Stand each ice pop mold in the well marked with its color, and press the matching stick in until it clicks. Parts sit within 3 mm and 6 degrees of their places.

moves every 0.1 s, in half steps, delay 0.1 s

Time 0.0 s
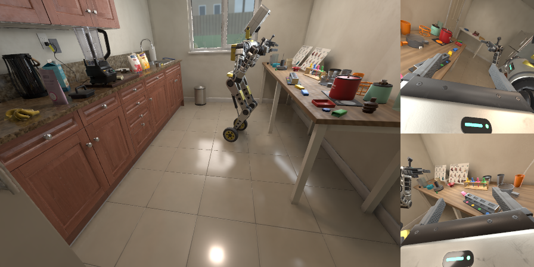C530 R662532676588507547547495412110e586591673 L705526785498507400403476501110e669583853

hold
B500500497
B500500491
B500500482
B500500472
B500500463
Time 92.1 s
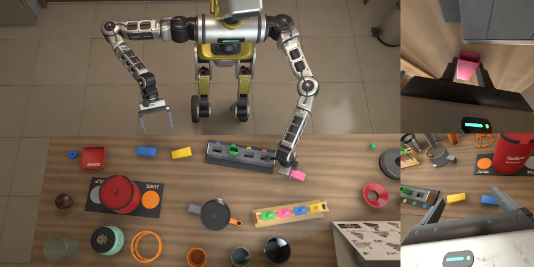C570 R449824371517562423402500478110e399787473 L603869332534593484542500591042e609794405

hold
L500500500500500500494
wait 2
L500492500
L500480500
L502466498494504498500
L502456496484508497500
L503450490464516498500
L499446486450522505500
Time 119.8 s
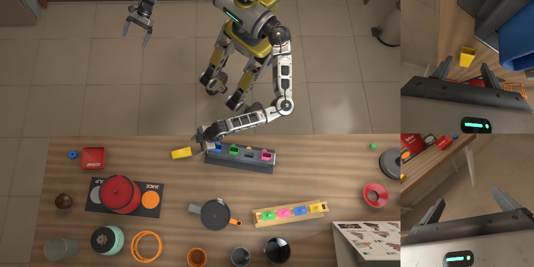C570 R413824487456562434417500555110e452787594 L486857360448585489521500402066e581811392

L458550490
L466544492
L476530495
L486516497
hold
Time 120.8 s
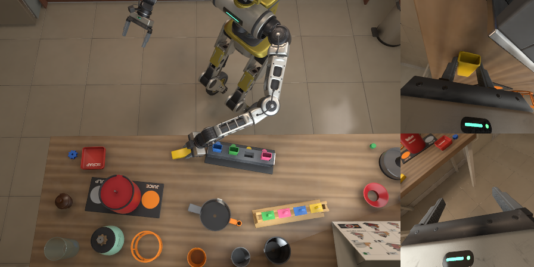C570 R413825487456562434417500555110e452787594 L477868357448585489521500402043e570815394

hold
L500500500500500500494
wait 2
L500490500
L500478500498500500500
L502456498490502499500
L506438496480506497500e521468485
L521424491466516492500
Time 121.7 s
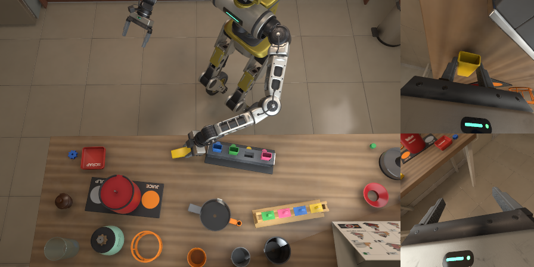C570 R413825487456562434417500555110e452787594 L477861357449584485520495402043e573811392

L535418488455524488500
L547420488451526481500
L553426489451528477500
L557432489453530475500
L561438487455532472500
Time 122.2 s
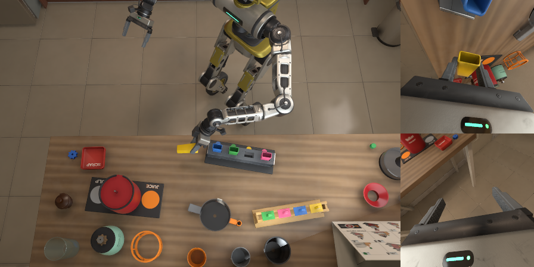C570 R413825487456562434417500555110e452787594 L491838354456579458489449415043e586800389

L563444487458532468500
L565448489460530466500
L569452490462530464500
L571454490462532462500
L573458490464530460500
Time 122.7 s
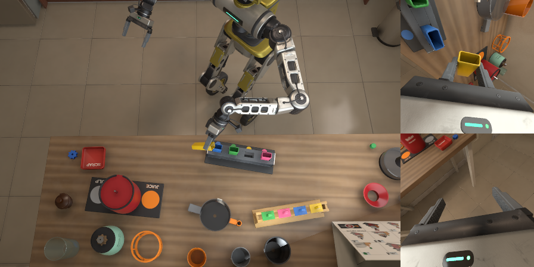C570 R413825487456562434417500555110e452787594 L507825351465573442451433445043e600792390

L577464492466530458500
L581468492468530456500
L585474493470528456500
L591484493470528454500
L592496495473528452500
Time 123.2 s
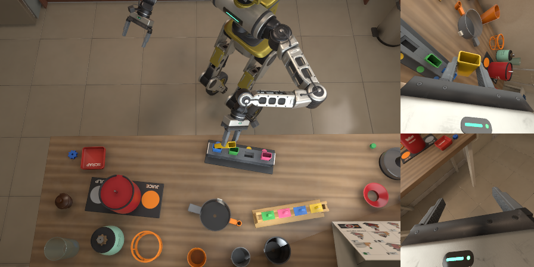C570 R413825487457562434417500555110e452787594 L530816349475565428415450484043e617788396

L592520497475526451500
L584544501477526453500
L560560505480522459500
L536564508484516465500
L516550505489510475500
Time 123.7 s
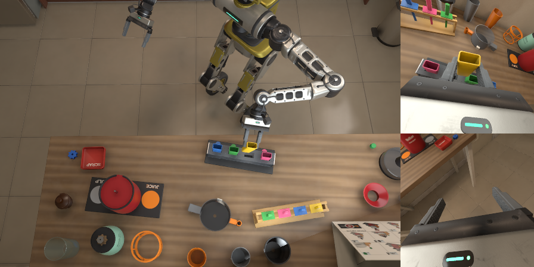C570 R413824487456561434417500555110e452787594 L551825350484557420401490513043e631787405

L506532504495506488500
L500516502
L500506500500500498500
hold
L500500500500500500500
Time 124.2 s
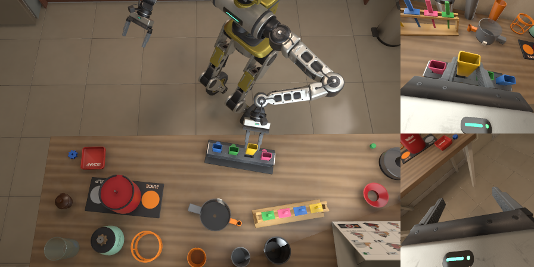C570 R413825487456562434417500555110e452787594 L552832350486556418402500517043e630787405

hold
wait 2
L500506498
L500516496
L498528498498502502500
L498538500
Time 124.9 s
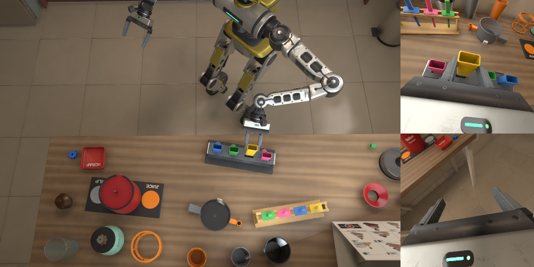C570 R413825487456562434417500555110e452787594 L552835350485555418402500518043e630788405

L500548500500500500500
L500552500
L500552500
L500544502
L500530502
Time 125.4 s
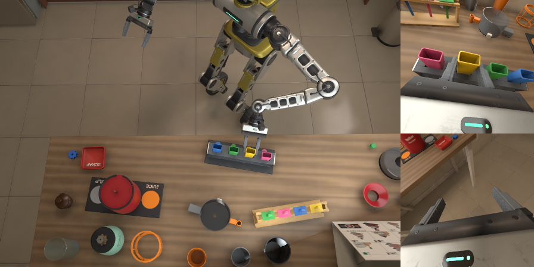C570 R413824487456562434417500555110e452787594 L552848350485555418402500518043e627791402

L500516500
hold
hold
L500508500502500498500
L500500498500500500500
L500496498
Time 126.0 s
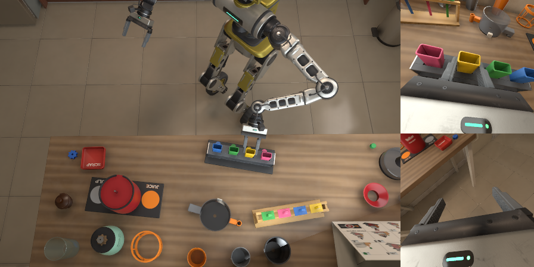C570 R413825487456562434417500555110e452787594 L552849350484553417402499518043e627791402

L500494498
hold
hold
L500502500
L500506500
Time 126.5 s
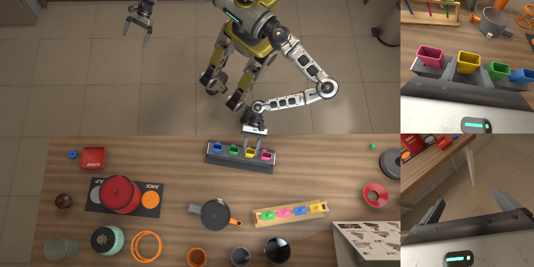C570 R413824487456562434417500555110e452787594 L552848349484553417402499518043e627791402

L500510500
L500510500
L500514500
L500516500
L500518500
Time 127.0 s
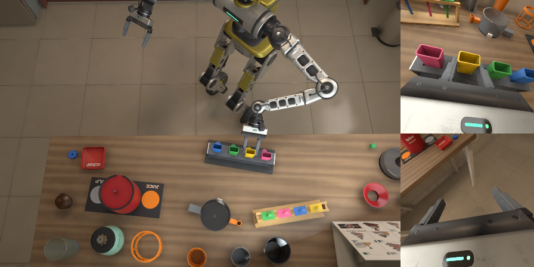C570 R413824487456561434417500555110e452787594 L552849349484552416402498518043e627791402

hold
hold
L500510502
L500502504506502496500
L500496502
L500492500
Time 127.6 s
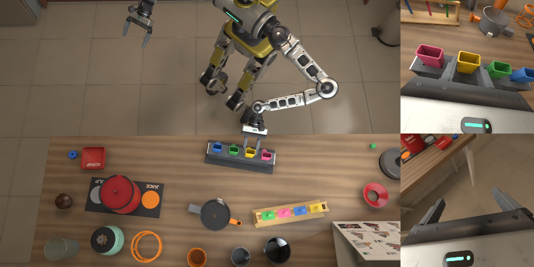C570 R413825487456562434417500555110e452787594 L552848350484554418402499518043e627791402

L500492500
hold
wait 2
L500502500
L500504498
L500506498
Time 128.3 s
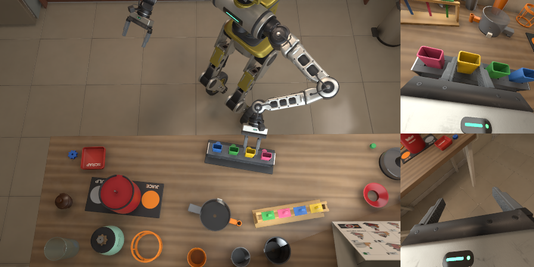C570 R413824487456562434417500555110e452787594 L552848350484554418402499518043e627791403

L500508500
L500508500
L500508500
L500508500
L500508500
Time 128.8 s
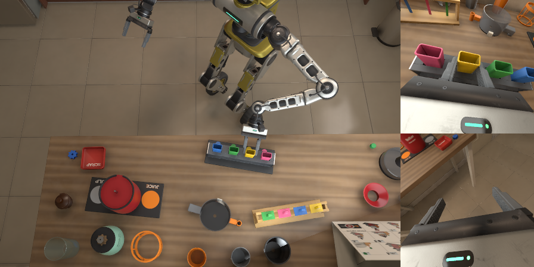C570 R413824487456562434417500555110e452787594 L552850349484554418402499518043e627791402

hold
hold
L500502500500500500516
hold
hold
